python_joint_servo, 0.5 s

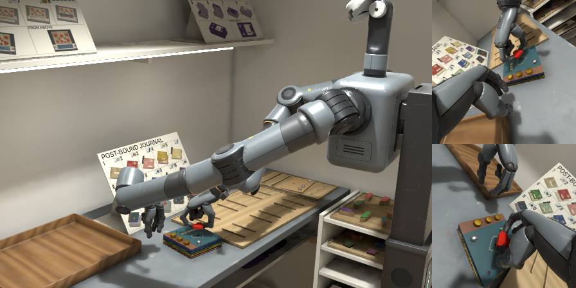R joints 81 8 -117 77 33 -46 111, 532 161 62, 1 1 -100, 95 30 1, 16, tips 17 25 107, 26 69 108, 6 45 63, -14 42 57. L joints 44 48 -54 37 -62 69 77, 602 309 89, -1 0 -100, -17 98 0, 29, tips 17 -24 124, 26 -70 125, 6 -70 124, -13 -40 67. Torso joints 777. Base. Camera -353 1505 806, 50 -82 -27, -85 -53 3
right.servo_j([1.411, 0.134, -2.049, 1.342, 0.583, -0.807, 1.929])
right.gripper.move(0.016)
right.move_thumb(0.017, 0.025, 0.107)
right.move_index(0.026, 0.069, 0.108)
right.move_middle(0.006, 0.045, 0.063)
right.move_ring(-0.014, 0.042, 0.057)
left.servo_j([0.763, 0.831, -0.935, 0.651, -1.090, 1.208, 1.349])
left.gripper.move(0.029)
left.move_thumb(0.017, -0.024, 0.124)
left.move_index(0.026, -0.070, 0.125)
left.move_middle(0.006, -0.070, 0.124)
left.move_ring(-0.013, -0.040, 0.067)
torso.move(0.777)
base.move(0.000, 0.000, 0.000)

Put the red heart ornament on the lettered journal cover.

right.servo_j([1.364, 0.125, -2.050, 1.293, 0.550, -0.770, 1.945])
right.gripper.move(0.001)
right.move_thumb(0.019, 0.035, 0.104)
right.move_index(0.025, 0.059, 0.104)
right.move_ring(-0.013, 0.042, 0.057)
left.servo_j([0.762, 0.832, -0.935, 0.652, -1.090, 1.207, 1.349])
left.gripper.move(0.030)
left.move_middle(0.006, -0.070, 0.125)
left.move_ring(-0.013, -0.040, 0.066)
